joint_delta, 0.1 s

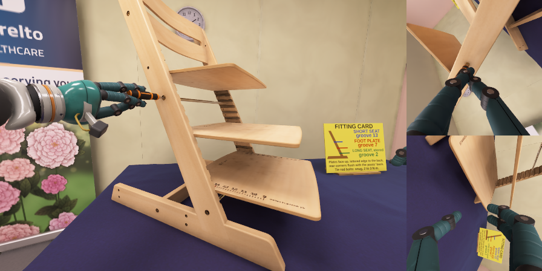R joints 33 104 -52 120 -1 -12 96, 492 -389 239, 83 25 -49, 47 15 87, 46, tips 0 -32 145, 12 31 147, -12 31 146. L joints 43 60 -34 112 2 -20 25, 608 167 377, 86 -50 4, 35 55 -76, 0, tips 0 -9 148, 12 -8 155, -12 -33 158. Torso joints 484. Base. Head 0 9. Camera 200 0 361, 99 0 -15, 0 -100 0

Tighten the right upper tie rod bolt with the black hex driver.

R503498496497504501495500t500500500i500500500m500500500 L543535453488499516456500t500463469i500493501m500560480 B500500500
